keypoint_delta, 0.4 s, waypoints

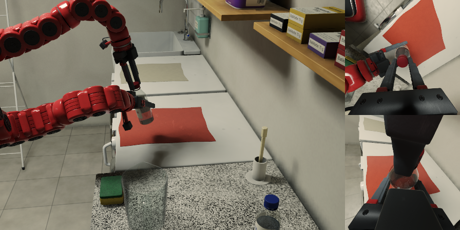R -107 566 1180, 35 49 80, 94 -21 -28, 55. L -136 468 1159, 23 97 6, 42 -15 89, 30. Camera 688, 0 46 89, 100 0 0

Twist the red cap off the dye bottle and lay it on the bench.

R500499500509498496490502502 L500499499470509475531492529
